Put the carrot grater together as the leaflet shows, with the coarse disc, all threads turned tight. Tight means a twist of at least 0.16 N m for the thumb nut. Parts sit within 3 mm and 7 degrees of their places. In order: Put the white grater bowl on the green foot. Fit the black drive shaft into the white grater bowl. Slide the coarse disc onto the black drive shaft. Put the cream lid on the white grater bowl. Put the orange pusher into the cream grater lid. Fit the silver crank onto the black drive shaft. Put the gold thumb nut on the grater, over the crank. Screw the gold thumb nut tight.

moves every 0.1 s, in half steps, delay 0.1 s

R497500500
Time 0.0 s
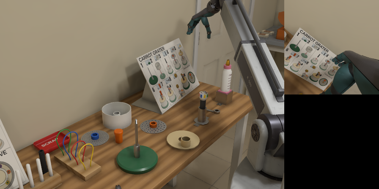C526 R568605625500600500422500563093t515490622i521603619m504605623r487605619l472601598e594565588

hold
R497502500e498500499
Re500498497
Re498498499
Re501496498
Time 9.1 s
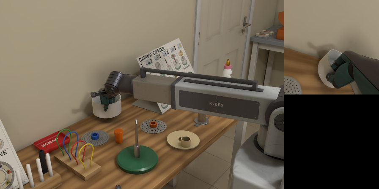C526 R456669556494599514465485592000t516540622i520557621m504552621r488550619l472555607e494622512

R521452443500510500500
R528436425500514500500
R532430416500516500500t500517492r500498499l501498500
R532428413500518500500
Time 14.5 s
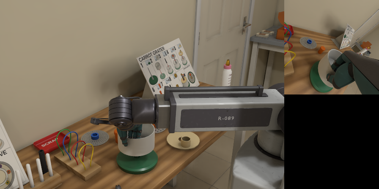C526 R484658473500600508516492598000t515540621i520556621m504552621r487550620l473553607e508611443

hold
R500502503504500498500
R500508503507500498500
R500514503
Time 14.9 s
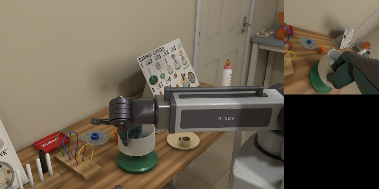C526 R484658473501600509516491598000t515540621i520556621m504552621r487550620l473553607e508611443

R499514504
R499510504
R500504503499500502500
hold
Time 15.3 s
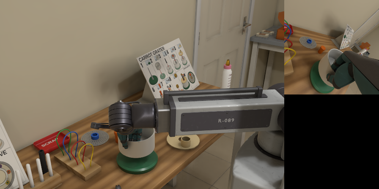C526 R484661473501599511516489598000t515540621i520556621m504552621r487550620l473553607e508614442

hold
R500512503494500501500
R500526503490500503500
R499534504492500501500
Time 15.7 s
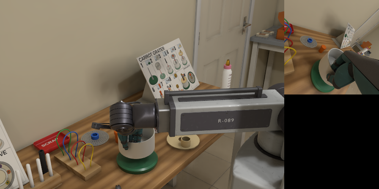C526 R484663473500600508516492598000t515540621i520556621m504552621r487550620l473553607e508614443

R499536504
R499530502
R500522500
R499522502500500500500t499515494m500498499
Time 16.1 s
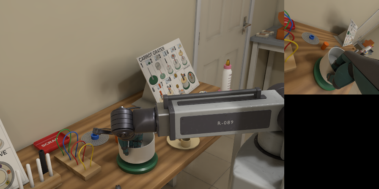C526 R484669473500600506516495599000t515541621i520557622m504552621r487551620l473553607e508619444

R497522500
hold
R497512500500500500500
hold
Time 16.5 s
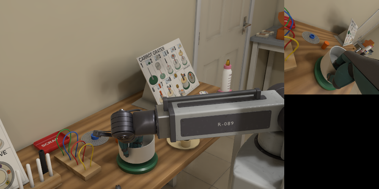C526 R484671473500600506516494599000t515541621i520557622m504552621r487551620l473553607e508621444

hold
R500504503494500501500
R502496504490500503500
R504492505489500504500
R504488505492500504500
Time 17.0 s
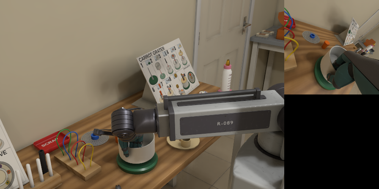C526 R484670473499600503516497599000t515541621i520557622m504553621r487551620l473553607e509619445

R502490504496500502500t500514494l498499500
hold
R500498503
hold
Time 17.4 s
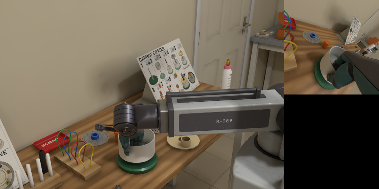C526 R484669473497600499516501599000t515541621i520557622m504553622r487551620l472554607e510617447

R500500503
R500506503499502502500
R502514504
R502518504
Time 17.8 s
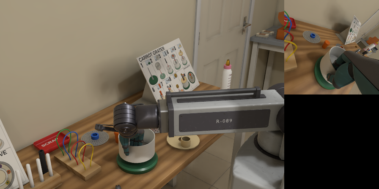C526 R485669474497600499516502599000t515541621i520557621m504553622r487551620l472554607e510618447

R500520503
R499518502
R499512502
R500508503
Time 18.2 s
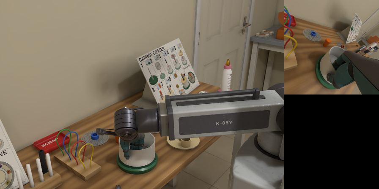C526 R485674474497600499516502599000t515541621i520557621m504553622r487551620l472554607e511621447

R500506503501500498500
R499504502
hold
hold
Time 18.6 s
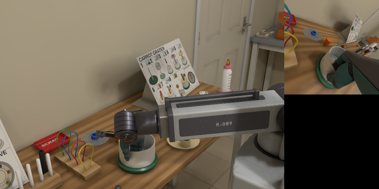C526 R485675474497600499516501599000t515541621i520557621m504552622r487551620l472553607e510622447

R500500503t500511496i500491497l499499500
Rt500504499i500497499m500499500r500499500l499500500
R500498503t500499500i500501500m500501500r500501500l500501500
R500494503
R500482503i500501500m500501499r500501500l500501500
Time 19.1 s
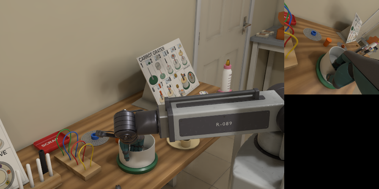C526 R485675474497600499516501599001t515539622i520558622m504553622r487552620l473554607e510622447

R500466503t500499499m500502500r500501500l500501500
R500454503t500498499i500503500m500504500r500503500l500503501
R496446502t500492500i500506501m500508501r500507500l501505500
R483442499500496500500t500490501i500509501m500511501r500512500l499512501
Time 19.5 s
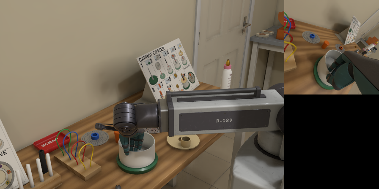C526 R484665474497600499516501599009t515536621i520561622m504558622r487556620l473558608e510614447

R464440497500492500500i500506501l499510500
R444434500501488498500r501507499
R430428502501486498500i501500500r500504499l500504500
R428426505500484500500m500501500
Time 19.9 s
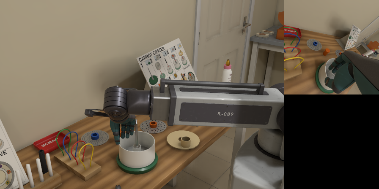C526 R476652473498600499509501600023t515528622i520567623m504566622r488566620l473567608e504606446

R433430509500484500500r500501500
R448446508500486500500
R467464507499492502500
R484482505499496502500
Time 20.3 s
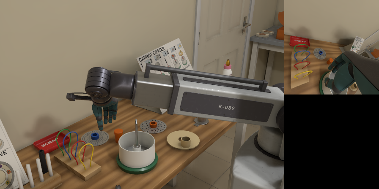C526 R463639474499600499499501600024t515528622i521567623m504567622r488567619l473570608e493594447

R495496504
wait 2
Rt500499500i500502500
Rt500491502i499511501m501493497r500496498
Rt500478502i497524499m501484490r501484491l502489498
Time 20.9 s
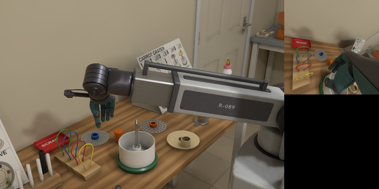C526 R461638474498600499498501600024t515528622i521567623m504567622r488567620l473570608e491592447

Rt500469500i496530496m502473473r502473478l506473487
Rt500475499i495525495m501480472r503473469l508467471
Rt500482498m501488480r503482470l507477467
Rm501495492r501492485l503491480
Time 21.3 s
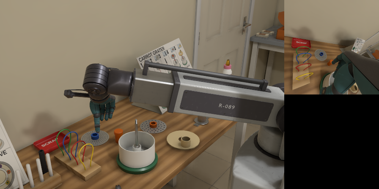C526 R461638474498600499498501600059t515496623i516601619m506540595r490537592l480538589e491592447

Rm501497494r500498496l502498492
Rr500499497l501499497
R489502504500498500500t500503499i500497501m500500497r500499495l501499496
R471506505500494500500t500507500i500494502
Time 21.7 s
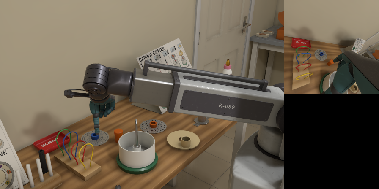C526 R461638474498600499498501600065t515490622i515604618m506536588r491533583l481533574e491592447

R442514506501488498500t500510500i500491503r500499497l501500498
R415522508501482498500t500511500i500490503
R397526509500478500500t500511500i500490502
R391528509500476500500t500511500i500490502
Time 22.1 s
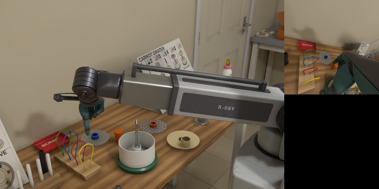C526 R450641474499600499489501599050t515500622i515594621m506536587r491532579l482532571e481594448

R391530509502476501500t500510500i500489501
R394534509502476501500t500507500i500490501
R398540507499476502500t500506500
R402548502499476502500t500504500i500496500
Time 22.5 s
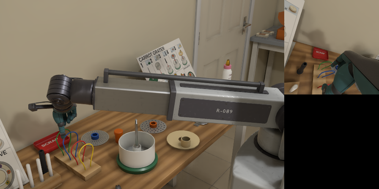C526 R426648476501600500472500596031t515512622i515581623m506536587r491532579l482532571e462599450

R418548497500480503500t500505500i499500500
R442540493500486503500t500499500
R469526494499490502500t500501500i499500500
R488510499t500501500i500501500
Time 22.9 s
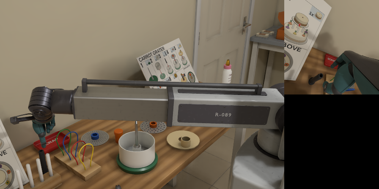C526 R408658475500600500457500590026t515517622i515579623m506536587r491532579l482532571e448609451

R499502502t500503500
R500500503502500501500
hold
hold
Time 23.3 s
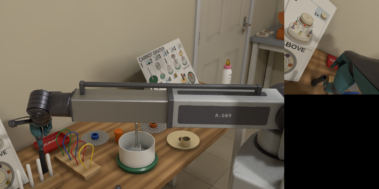C526 R407659475500600500456500590024t515519622i515579623m506536587r491532579l482532571e448609451

Rt500504499m500500499
R502502501t500499500i500505500l501500500
R502514501t500502500i500502500m499500500
R502526501t500503500i500497500m500500501
R502532501i500492500
